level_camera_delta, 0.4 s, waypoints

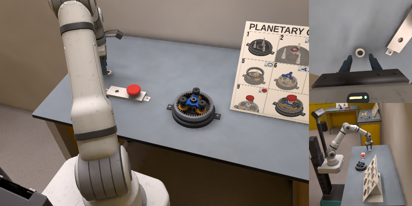R -257 668 908, 0 100 0, 16 0 -99, 52. Camera 710, -5 70 71, 100 7 0

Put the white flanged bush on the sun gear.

R501520500500500500500
